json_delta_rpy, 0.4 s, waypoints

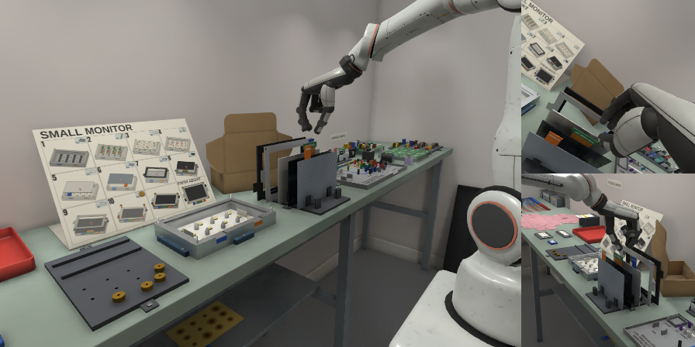R 605 -226 237, 18 0 -98, 98 0 18, 18, tips 21 47 177, 34 87 178, 9 86 178, -14 57 94, -30 56 85. Base. Camera 52 602 339, 67 -70 -25, -73 -68 -2

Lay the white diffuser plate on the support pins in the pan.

{"arm": {"position": {"x": 0.1, "y": 0.1, "z": -0.2}, "rotation": {"roll": -0.1, "pitch": 0.0, "yaw": 0.0}, "thumb": {"thumb_x": 0.4, "thumb_y": -1.1, "thumb_z": 0.4}, "index": {"index_x": 0.1, "index_y": 0.2, "index_z": 0.1}, "middle": {"middle_x": 0.0, "middle_y": 0.2, "middle_z": 0.1}, "little": {"little_x": 0.3, "little_y": 0.0, "little_z": 0.2}}, "base": {"forward": 18.1, "left": -36.8, "turn_left": 0.0}}
